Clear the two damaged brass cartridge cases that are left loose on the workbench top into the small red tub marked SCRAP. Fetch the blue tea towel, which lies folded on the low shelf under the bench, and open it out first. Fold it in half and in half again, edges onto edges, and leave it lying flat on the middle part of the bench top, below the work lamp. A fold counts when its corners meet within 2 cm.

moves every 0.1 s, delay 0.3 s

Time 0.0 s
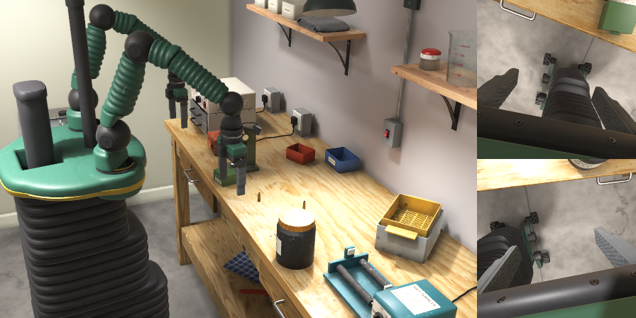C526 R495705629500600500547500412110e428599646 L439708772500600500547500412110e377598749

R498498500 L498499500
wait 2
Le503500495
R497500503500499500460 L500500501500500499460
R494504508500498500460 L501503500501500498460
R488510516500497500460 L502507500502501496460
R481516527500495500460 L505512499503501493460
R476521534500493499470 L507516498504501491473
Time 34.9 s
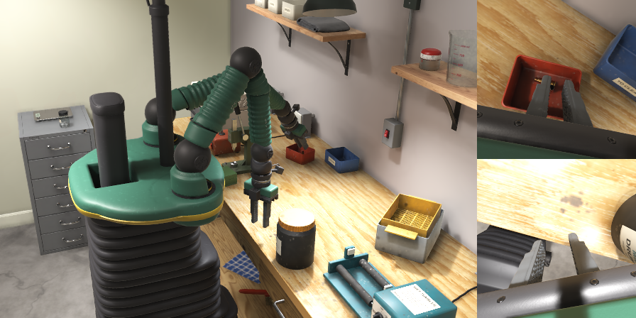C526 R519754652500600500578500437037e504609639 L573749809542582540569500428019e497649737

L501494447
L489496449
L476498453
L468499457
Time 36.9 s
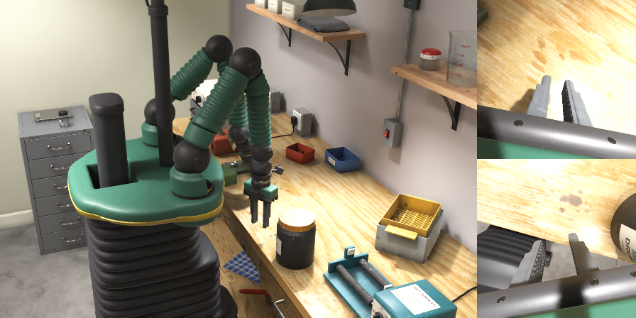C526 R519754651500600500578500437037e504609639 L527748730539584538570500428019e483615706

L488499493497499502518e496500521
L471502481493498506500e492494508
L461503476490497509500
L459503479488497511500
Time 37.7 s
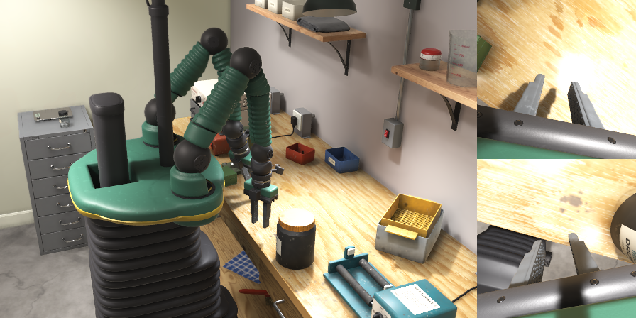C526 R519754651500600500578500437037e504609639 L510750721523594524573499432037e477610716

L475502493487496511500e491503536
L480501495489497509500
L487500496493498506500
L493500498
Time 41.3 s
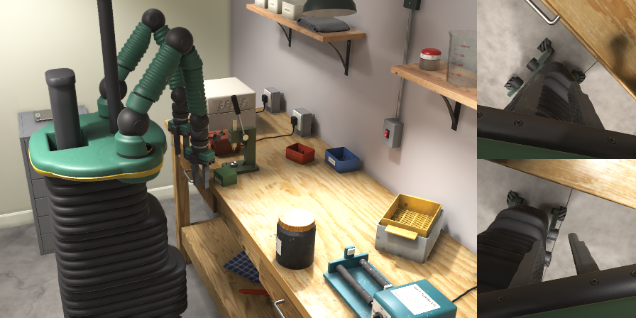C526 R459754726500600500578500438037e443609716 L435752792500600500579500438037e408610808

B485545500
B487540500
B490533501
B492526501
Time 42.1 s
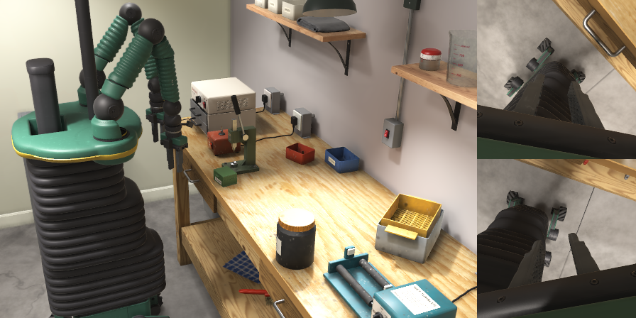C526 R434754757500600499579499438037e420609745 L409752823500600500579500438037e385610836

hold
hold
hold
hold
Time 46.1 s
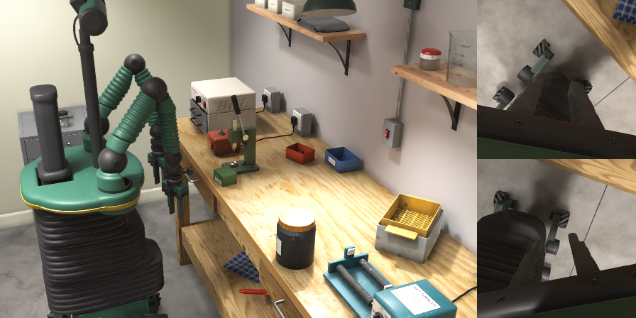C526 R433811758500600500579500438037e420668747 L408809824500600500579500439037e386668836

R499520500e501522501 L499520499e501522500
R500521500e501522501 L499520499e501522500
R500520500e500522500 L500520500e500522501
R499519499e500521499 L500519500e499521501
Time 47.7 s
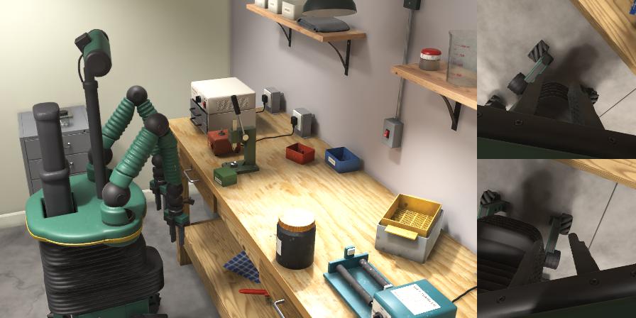C526 R433846758500600500579500438037e419702746 L408844824500600500579500439037e384703837

hold
hold
hold
R500500500 L499500499
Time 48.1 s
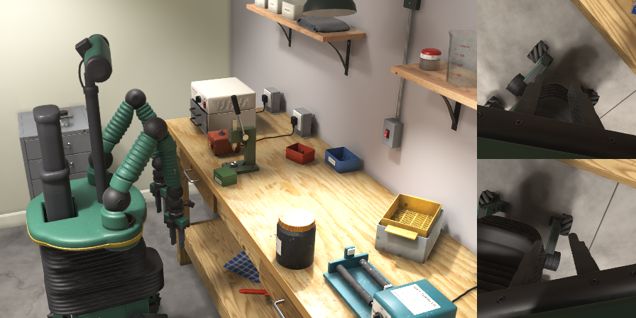C526 R433848758500600500579500438037e419704746 L408846824500600500579500438037e384705837

R500502500 L499502499
R500505500e500507500 L500505499e500507500
R500509499e499511498 L500508500e498511501
R499512499e499514498 L499512500e498514501
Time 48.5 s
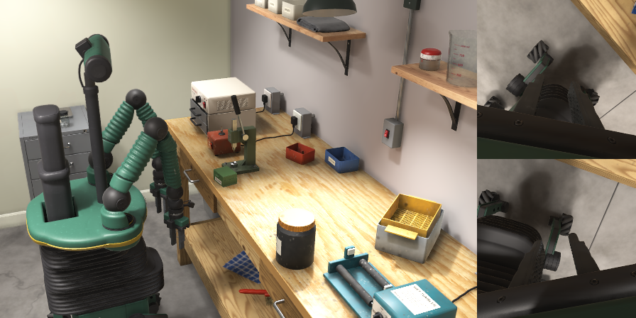C526 R433849758500600500579500438037e419705746 L408847824500600500579500439037e384705837

R499515500e500516500 L499515500e500517501
R499519500e501520500 L500519499e501520500
R500522500e502523501 L500522500e502523500
R500524499e503525503 L499524500e505524499
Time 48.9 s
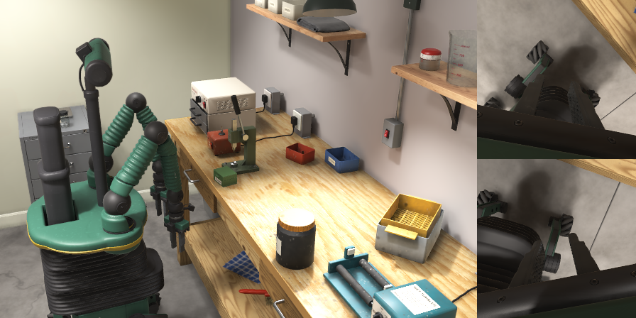C526 R433855758500600500579500438037e419710746 L408852824500600500579500438037e384711837

R500524500e503524504 L499524499e505524499
R499522500e502523502 L500522499e504523499
R499520500e501521500 L500520500e501522500
R500519499e500521500 L500519500e500521500
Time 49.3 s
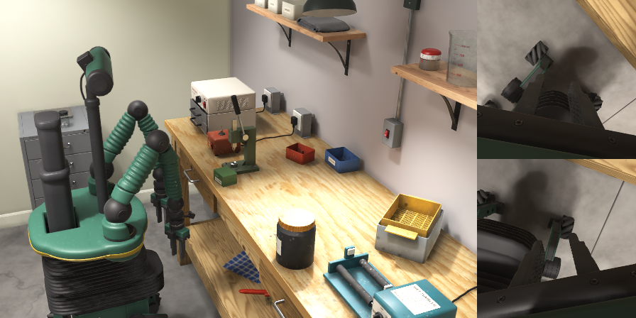C526 R433865758500600500579500438037e420720747 L408863824499600500579500439037e385721837

R500519499e500521500 L499519500e500521500
R500520500e501521500 L500520499e501521500
R499519500e500521500 L500519499e500521501
R499520500e500521500 L500520500e500521501
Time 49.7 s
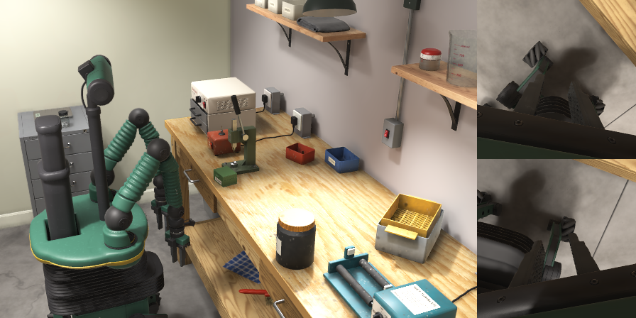C526 R433874758500600500579500438037e420729747 L408872824500600500579500438037e386730837

R500519499e500521499 L499519500e499521501
R500520499e501522500 L499520499e501522500
R500520500e501521500 L499520500e501521500
R499519500e500521500 L500519500e500521500
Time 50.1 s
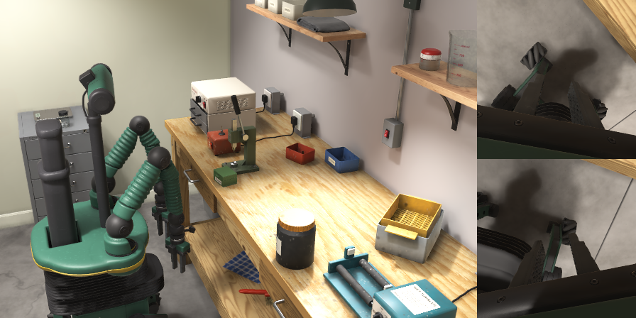C526 R433883758500600500579500438037e420738747 L408881824500600500579500438037e386739837

R499519500e499520499 L500518500e499521501
R500520500e501522500 L500520500e501522500
R500521500e501522501 L499521499e501522500
R500520500e500521500 L499520499e500522501
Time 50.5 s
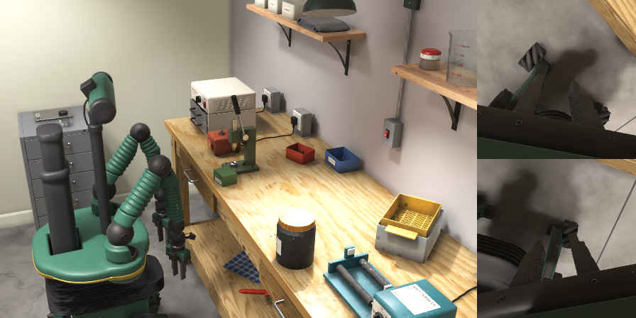C526 R433891758500600500579500438037e420745747 L408889824500600500579500438037e386746837

R499520499e500522500 L499520500e501522501
R499520499e500521500 L500520500e501522500
R500519500e500521499 L500519500e500521500
R500518500e499520499 L500518500e499520501
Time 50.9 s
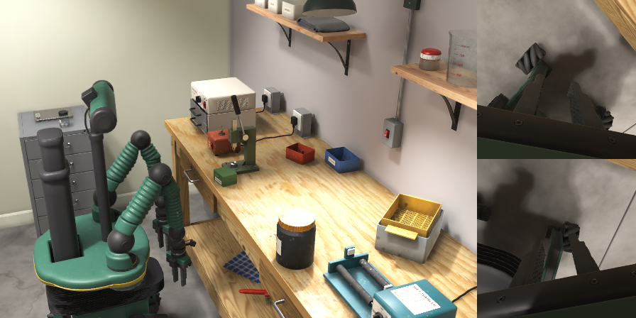C526 R433901758500600500579500438037e420756747 L408899824500600500579500439037e386757837

R500520500e501521500 L500520500e501521501
R499520500e501521500 L500520499e501521500
R500520500e500521500 L500520499e501521500
R500520500e500521500 L499520500e500521500
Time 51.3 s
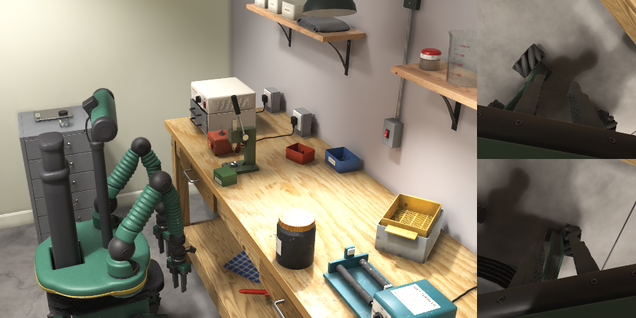C526 R433910758500600500579500438037e420765747 L408908824500600500579500439037e386766837

R500520500e500522500 L499520500e500522501
R500520500e500521500 L500519500e500521501
R499519499e500520500 L500519500e500521501
R499520499e500521500 L500520500e501521500
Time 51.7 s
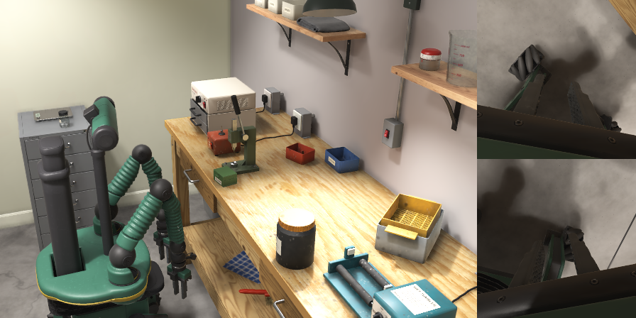C526 R433919758500600500579500438037e420774747 L408917824500600500579500439037e386775837

R500520500e500521500 L499520500e501521500
R500519500e500521500 L500519500e500521500
R500519500e500520499 L500519500e500521501
R500520500e500521500 L500520499e500521500
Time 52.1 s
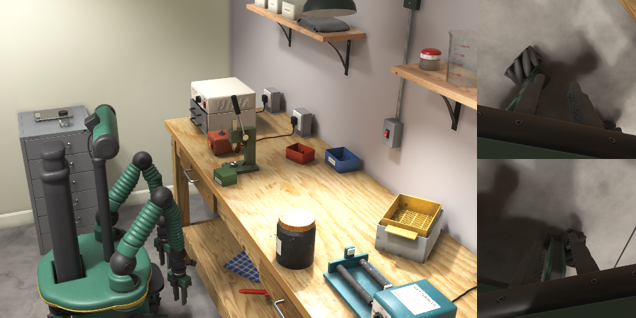C526 R433928758500600500579500438037e420783747 L408926824500600500579500438037e386784837

R500520500e500521500 L499520499e500522500
R500518500e499520498 L500518500e498520501
R500515500e497518496 L500515500e495519502
R499512500e497515496 L500512500e494516502
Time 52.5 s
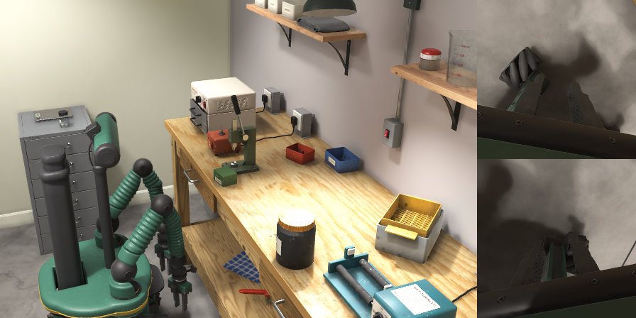C526 R433937758500600500579500438037e420792747 L408935824500600500579500439037e386793837

R499508500e498510498 L499508500e497511502
R500505500e500506500 L499505500e500507501
hold
L500500500
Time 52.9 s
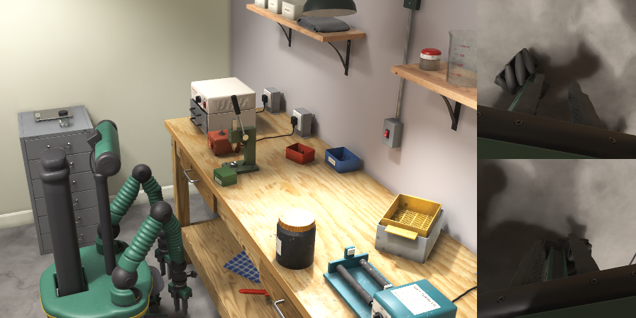C526 R433943758500600500579500438037e419798746 L408940824500600500579500438037e383799837

hold
hold
B500501500
B501510499
B503524496
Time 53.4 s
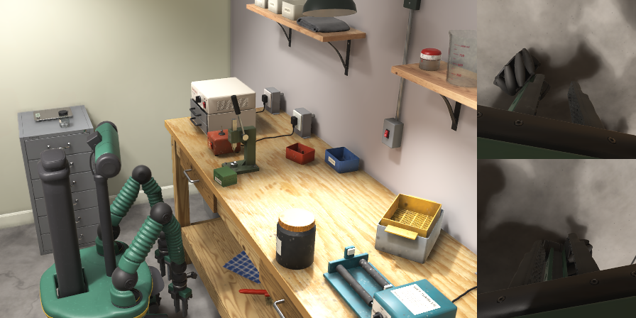C526 R433943758500600500579500438037e419799746 L408941824500600500579500438037e384800837

B504535495
B504536495
B502525496
hold
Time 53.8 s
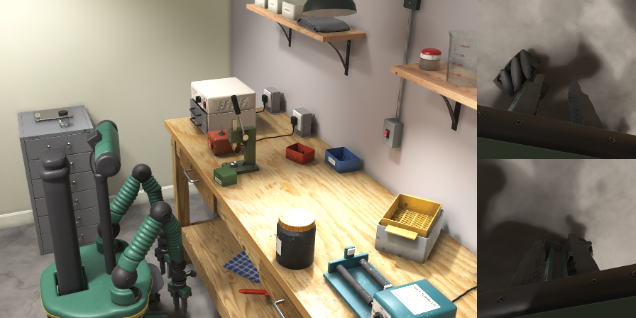C526 R431943766500600500578500438037e416799754 L407941832499600500578501438037e382800846

hold
R500500498
hold
hold
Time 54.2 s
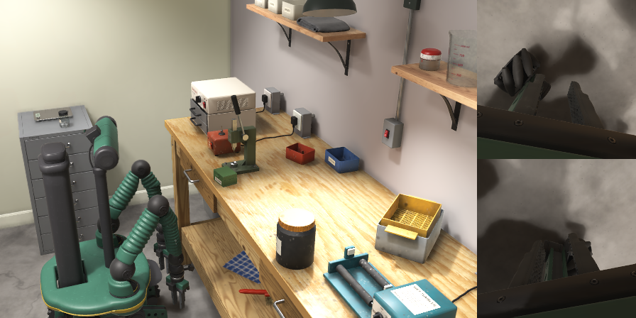C526 R429943772500600500578499437037e415799760 L405941838500600500578500437037e381800851

B500500500
L502498500500500499500
L507497501500500497500
L515496502501500495500
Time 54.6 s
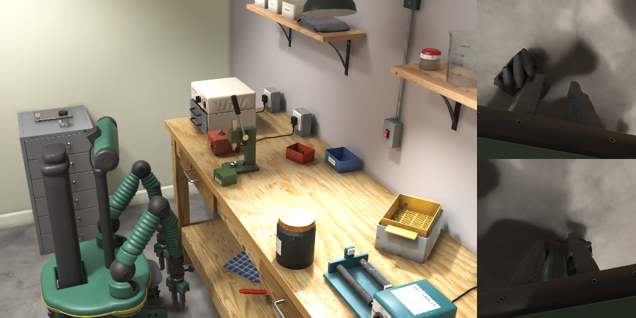C526 R429943771500600500578500437037e415799759 L405941837500600500578500437037e381800851

L524494502501499491500e499497495
L533490501500499488500e497496494
L539486499498500486500e496494491
L542482496497501485500e496493488
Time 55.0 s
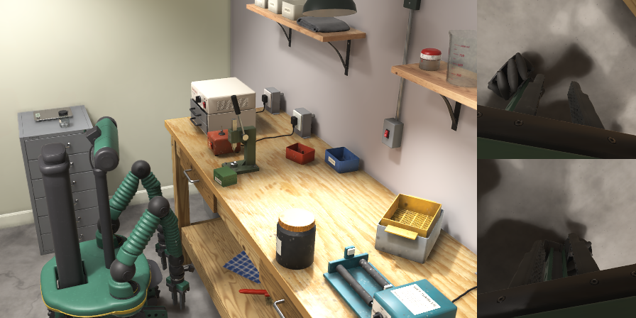C526 R429943771500600500578500437037e415799759 L411940838507600501578495438037e380799850

L542478491495501485500e494492486
L539474486493502487500e492491485
L533472481492504490500e491491485
L525471478491506493500
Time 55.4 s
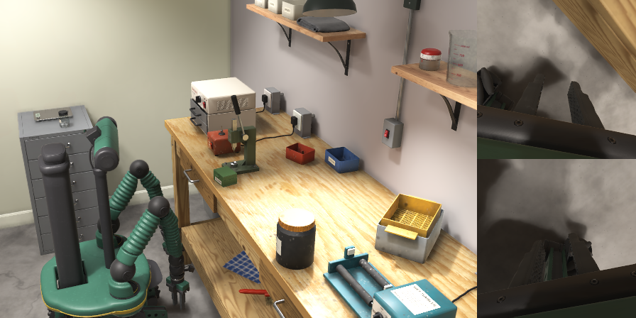C526 R429943771500600500578500437037e415799759 L428934836527596496575476438037e379796845

L513472478491506497500e489491487
L503474481492506501500e488492489
L492478486494506506500e488493489
L484482494497504510500e488494489
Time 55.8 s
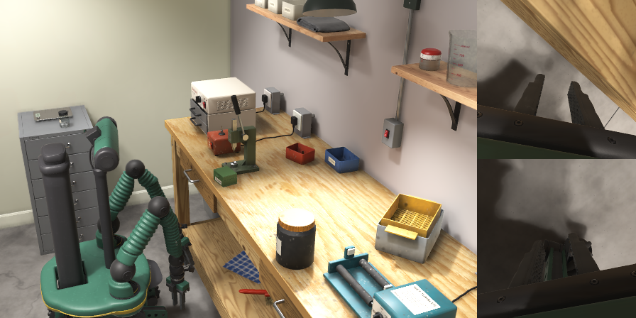C526 R429943771500600500578500437037e415799759 L439922827536591482567461437037e374793838

L478485503501502512500e488494490
L476486512505501513500e488494491
L476487519508500513500e489495492
L477487524510498512500e490496493
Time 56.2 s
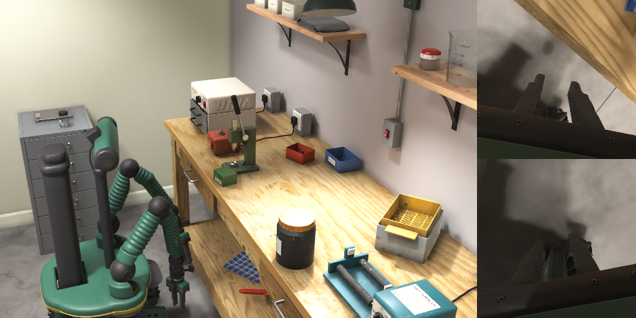C526 R429943771500600500578500437037e415799759 L433915824523594476568466434037e369789833

L480488526511496511500
L483488525511496509500
L487490522509496507500
L491492517507497504500
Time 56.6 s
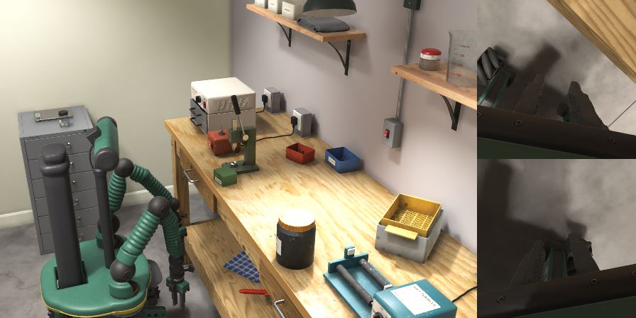C526 R429943771500600500578500437037e415799759 L425910832509599487573485433037e365788831

L495495510505498502500
L498497503
hold
L500499500
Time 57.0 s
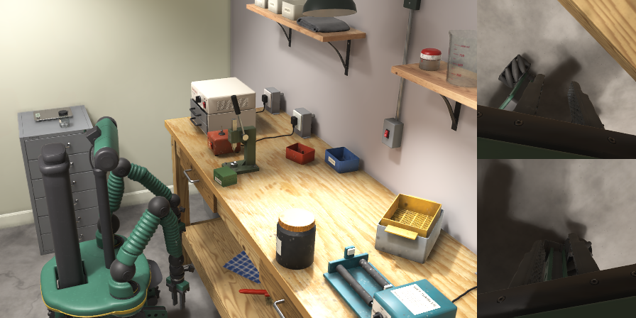C526 R429943771500600500578500437037e415799759 L419906841501600500577499436037e361787829

hold
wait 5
R503492503500496500500
R506485506500491500500
R510477510500487500500 L500498500
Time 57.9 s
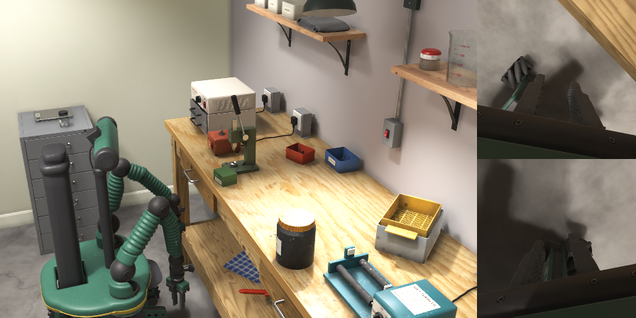C526 R429943771500600500578500437037e415799759 L420906841500600500577500436037e361787829

R513472513500483500500
R514470514500482500500
R514470514500481500500
R514470514500481500500
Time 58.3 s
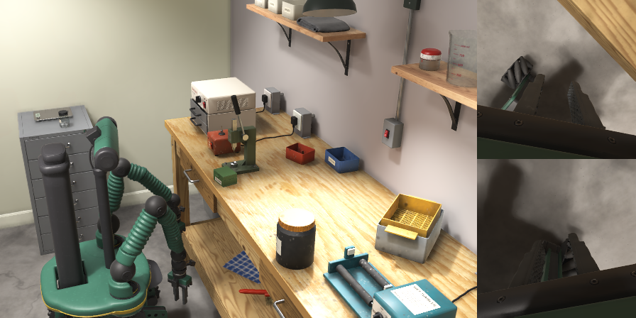C526 R433935775500600500588500452037e411795753 L420906841500600500577500436037e361787829

R515471515500482500500
R516474517500482500500
R518476518500481500500
R520480520500481500500
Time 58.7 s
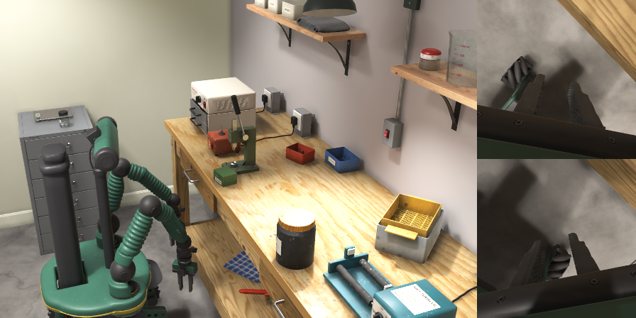C526 R439923781500600500598499478037e407791748 L420906841500600500577500436037e361787829

R523483523501482500500
R525488525500482500500
R528492527500482500500 L500499499
R530496531500482500500
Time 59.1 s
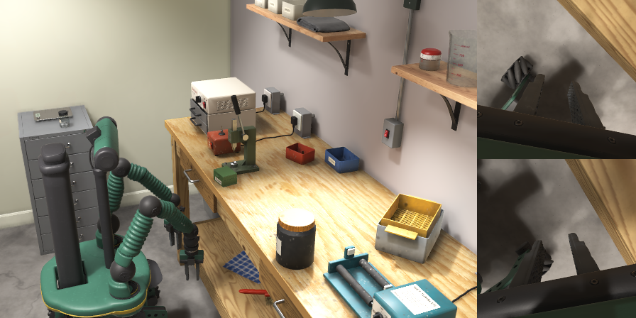C526 R448914790500600500600500506037e409792748 L420906841500600500577500436037e361787829

R533499533501482500500
R533501534501481499500
R534501534501481499500
R534501535500482499500
